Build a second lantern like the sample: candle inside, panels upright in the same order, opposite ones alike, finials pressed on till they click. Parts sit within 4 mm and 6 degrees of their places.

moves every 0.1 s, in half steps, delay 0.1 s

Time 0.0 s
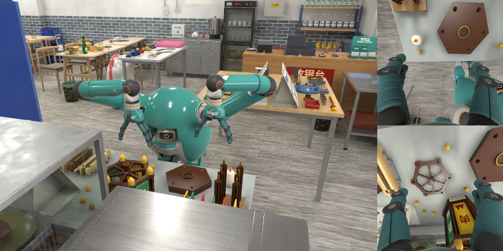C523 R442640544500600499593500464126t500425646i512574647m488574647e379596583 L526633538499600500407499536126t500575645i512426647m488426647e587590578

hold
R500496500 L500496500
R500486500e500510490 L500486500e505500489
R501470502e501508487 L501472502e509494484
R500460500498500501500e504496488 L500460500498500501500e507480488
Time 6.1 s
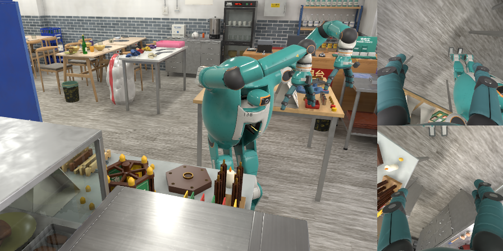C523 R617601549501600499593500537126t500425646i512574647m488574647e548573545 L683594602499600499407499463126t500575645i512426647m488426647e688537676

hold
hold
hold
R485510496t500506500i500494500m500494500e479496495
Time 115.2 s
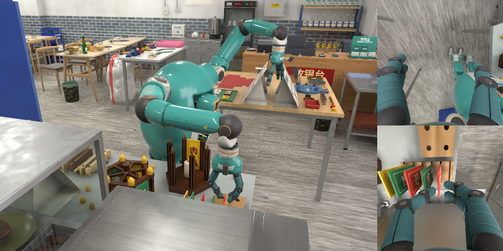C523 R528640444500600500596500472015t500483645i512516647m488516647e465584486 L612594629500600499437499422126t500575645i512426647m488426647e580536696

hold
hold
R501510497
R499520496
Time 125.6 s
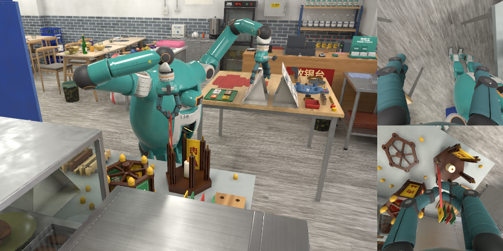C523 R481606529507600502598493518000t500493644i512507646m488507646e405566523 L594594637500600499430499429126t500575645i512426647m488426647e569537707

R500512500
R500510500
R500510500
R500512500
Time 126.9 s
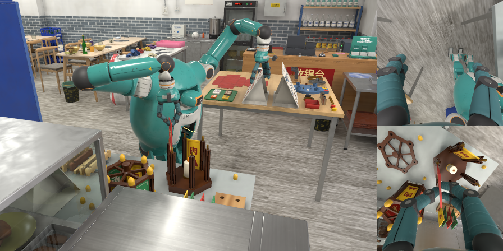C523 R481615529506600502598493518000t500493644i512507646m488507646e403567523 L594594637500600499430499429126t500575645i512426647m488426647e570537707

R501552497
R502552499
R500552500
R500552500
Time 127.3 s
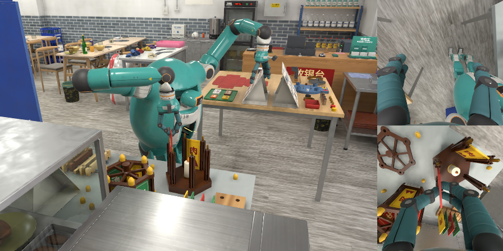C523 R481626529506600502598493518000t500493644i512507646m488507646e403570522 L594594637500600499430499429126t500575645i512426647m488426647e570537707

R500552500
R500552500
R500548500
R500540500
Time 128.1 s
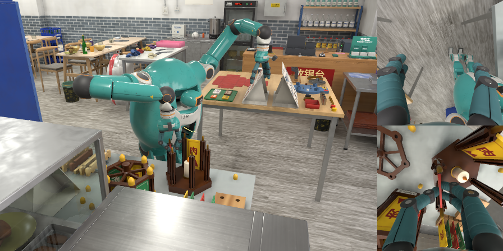C523 R481643528507600502598493518000t500493644i512507646m488507646e404574521 L594594637500600499430499429126t500575645i512426647m488426647e569537707

hold
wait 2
Rt500515492i500486494m500487494
Rt500501500i500499500m500499500
Rt500499500i500501500m500501500
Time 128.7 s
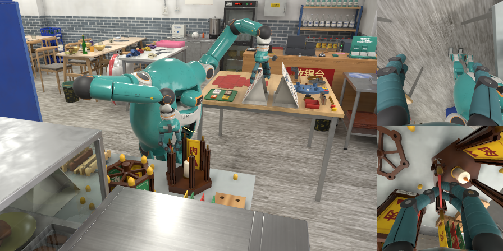C523 R481644528507600502598493519000t500491645i512507646m488507646e404574520 L594594637500600499430499429126t500575645i512426647m488426647e570537707

Rt500498500i500503500m500503500
Rt500497499i500503499m500503499
Rt500495500i500506500m500506500
Rt500494500
hold
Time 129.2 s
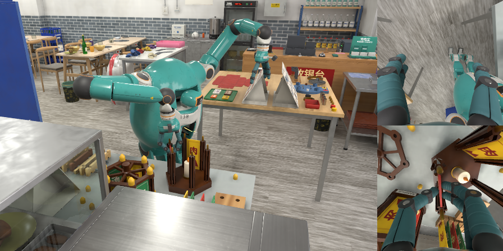C523 R481644528507600502598493518008t500487645i512512646m488512646e404574520 L594594637500600499430499429126t500575645i512426647m488426647e570537707

hold
Ri500501500
R500492500t500500501
R500474500
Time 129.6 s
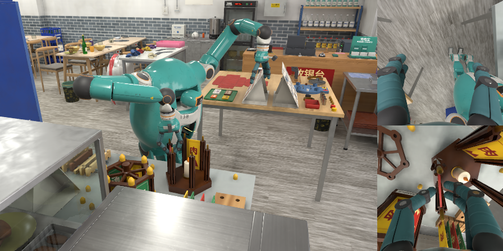C523 R481644528507600502598493518015t500483645i512515647m488515646e404574521 L594594637500600499430499429126t500575645i512426647m488426647e570537707

R501456497
R502446496
R511444481
R525448452e519492489
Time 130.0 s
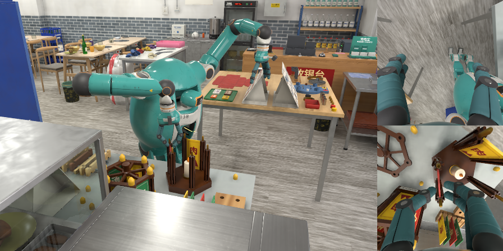C523 R482633527507600501598493518015t500484646i512515647m488515646e403572521 L594594637500600499430499429126t500575645i512426647m488426647e569537707

R537462427e536500483
R544480412e546510476
R545498407
R548508403
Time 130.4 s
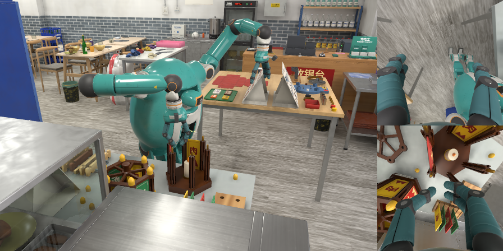C523 R491628508506600502598493518015t500484646i512515647m488515646e413574516 L594594637500600499430499429126t500575645i512426647m488426647e570537707

R545512402
R543520403
R543526403
R544528405
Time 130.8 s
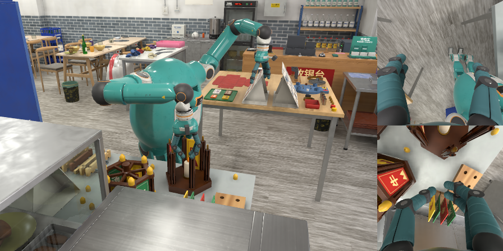C523 R500631487506600503598493518015t500484646i512515647m488515646e427579511 L594594637500600499430499429126t500575645i512426647m488426647e570537707

R540528410e573518490
R538524417
R531518431
R521516452
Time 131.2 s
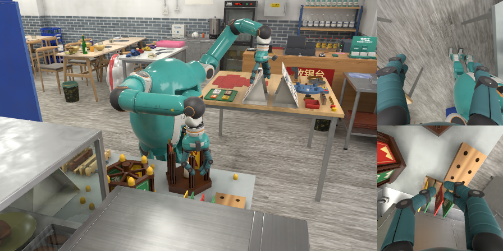C523 R508636469506600503598493518015t500484646i512515647m488515646e443583510 L594594637500600499430499429126t500575645i512426647m488426647e569536707

R511510471
hold
hold
hold
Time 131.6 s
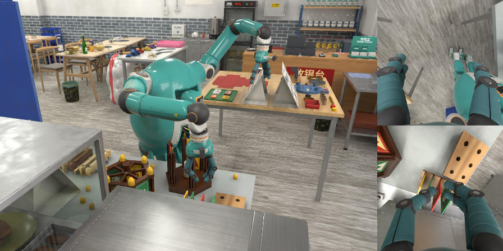C523 R509637466506600502598493518015t500484646i512515647m488515646e446584510 L594594637500600499430499429126t500575645i512426647m488426647e569536707

hold
B504499500
B516495500
B531490500
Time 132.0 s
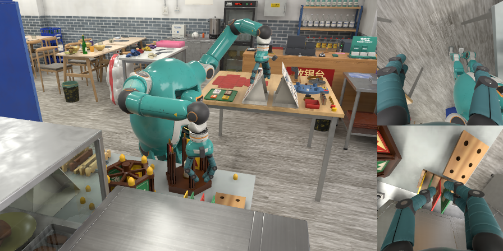C523 R510636464507600501598493518015t500484646i512515647m488515646e447584507 L595594636500600499430499429126t500575645i512426647m488426647e571537705

B541487501
B543487501
B537489500
B523493500
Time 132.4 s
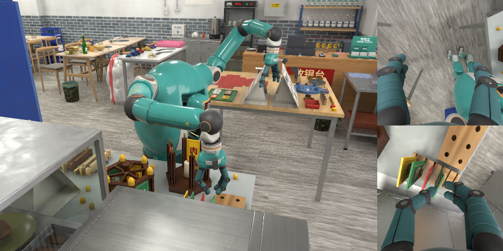C523 R520638446506600502598494519015t500484646i512515647m488515646e456585491 L605595617499600500430499429126t500575645i512426647m488426647e579537689

hold
hold
hold
hold
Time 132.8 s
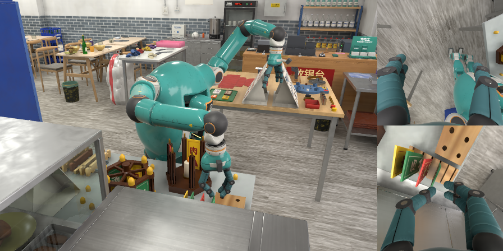C523 R520637446507600502598493519015t500484646i512515647m488515646e457584489 L605594617500600499430499429126t500575645i512426647m488426647e580536687

hold
hold
hold
hold
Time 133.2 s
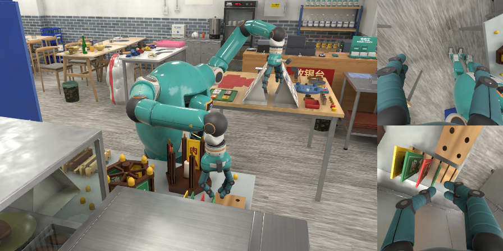C523 R521637445506600502598493519015t500484646i512515647m488515646e457584489 L605594617500600499430499429126t500575645i512426647m488426647e580537687

hold
hold
R500500500500506500500
R498500501501512502500
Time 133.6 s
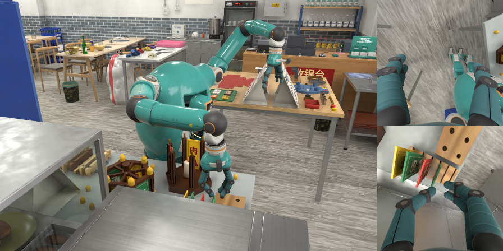C523 R521637445506600502598493517015t500484646i512515647m488515646e457584489 L605594617500600499430499429126t500575645i512426647m488426647e580537687

R494498502499516503500
R491500504499522503500
R491500504499526503500
R492502503501528504500
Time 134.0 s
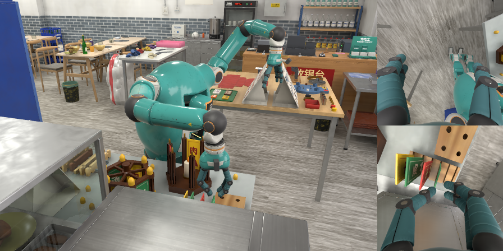C523 R519637446505600501600495501015t500484646i512515647m488515646e456584489 L605594617500600499430499429126t500575645i512426647m488426647e580537687

R494506502499530506500
R497508502499532506500
R498508501501528504500
R500510500499524503500
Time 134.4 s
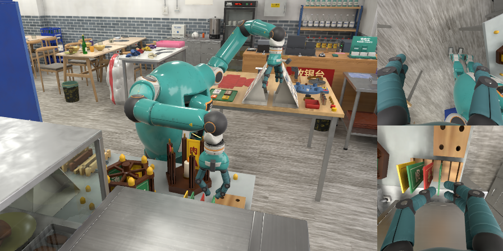C523 R518639446501600500598499479015t500484646i512515647m488515646e456584489 L605594617500600499430499429126t500575645i512426647m488426647e580537687

R500512500499516503500
R498512501501508502500
R500508500500504500500
hold
